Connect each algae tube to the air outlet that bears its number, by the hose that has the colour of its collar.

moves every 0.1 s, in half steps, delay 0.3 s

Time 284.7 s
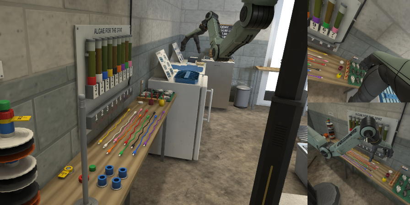C519 R571543703500600500416500554115t519487648i527625649m505626650r484626645e606537622

hold
B500500504
B500500514
B500500527
R496500497 B500500539
R495500497 B500500549
B500500555
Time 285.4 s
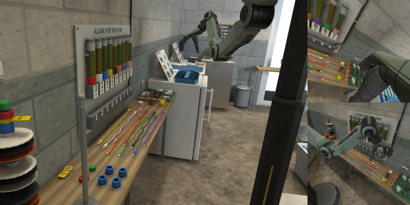C519 R567543701500600500415500552115t519487648i527625649m505626650r484626645e605537621

B500500557
B500500555
R500498500 B500500550
B500500542
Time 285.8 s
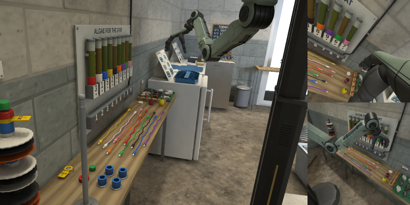C519 R540543689500600500408500538115t519487648i527625649m505626650r484626645e591537616

B500500532
R502500500 B500500520
R504500501
R505500503
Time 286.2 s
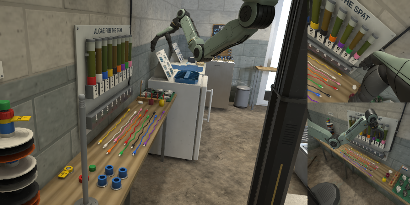C519 R517543674500600500403500524115t519487648i527625649m505626650r484626645e577537609

hold
hold
hold
hold
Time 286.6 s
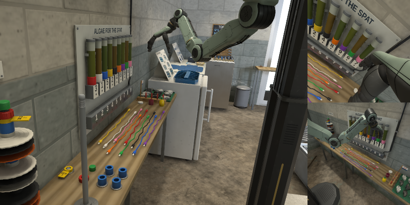C519 R514543671500600500403500522115t519487648i527625649m505626650r484626645e574537607

R500504500
R500514500e500514500
R500528500e500530500
R500540500e500540500
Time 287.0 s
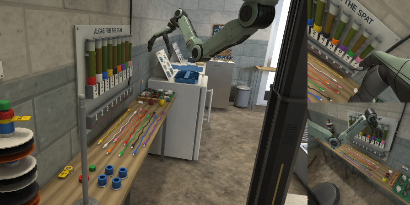C519 R514543671500600500403500522115t519487648i527625649m505626650r484626645e574537607

R500548500e500544498
R500548498e500546498
R500544498e500544498
R500540500e500540500
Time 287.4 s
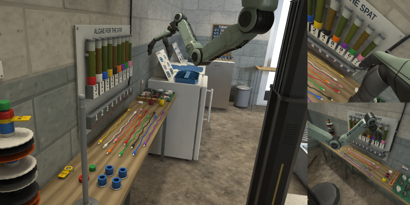C519 R514550672500600500403500522115t519487648i527625649m505626650r484626645e574542607

R500540500e500540500
R500540500e500540500
R500538500e500540500
R500536500e500538502
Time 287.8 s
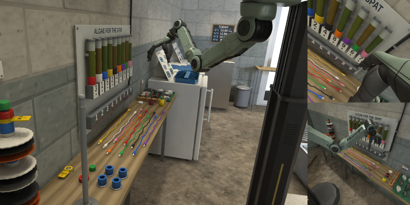C519 R514561671500600500403500522115t519487648i527625649m505626650r484626645e575552607

R500538500e500540500
R500542500e500542500
R500542498e500542500
R500538498e500540500
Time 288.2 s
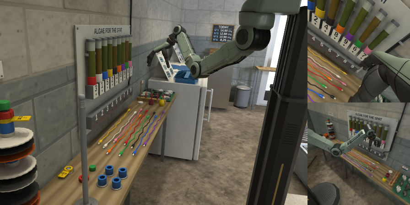C519 R514569672500600500403500522115t519487648i527625649m505626650r484626645e575561607

R500530500e500534502
R500518500e497524504
hold
hold
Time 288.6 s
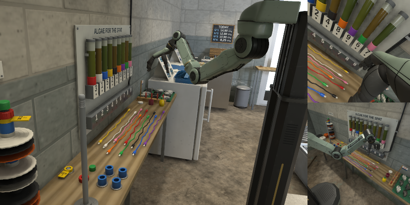C519 R514578671500600500403500522115t519487648i527625649m505626650r484626645e575570607

hold
hold
hold
hold
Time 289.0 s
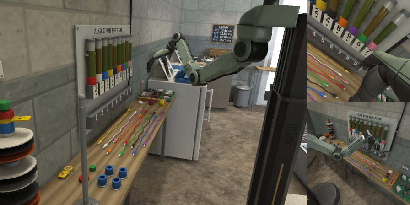C519 R514579671500600500403500522115t519487648i527625649m505626650r484626645e574573607

Ri498500500m500485500r500494501
Ri495500500m500453488r500468498
Ri494500499m502435460r501431472
Ri495500499m503450444r503434442
Rm503478457r505466444
Rr502492469
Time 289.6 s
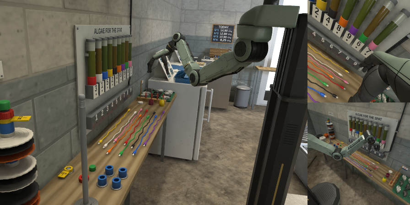C519 R514580671500600500403500522107t519487648i525625649m505603648r484613646e574573607

Rm500499495r500498490
Rr500500495
Rm500500499
Rr500501498
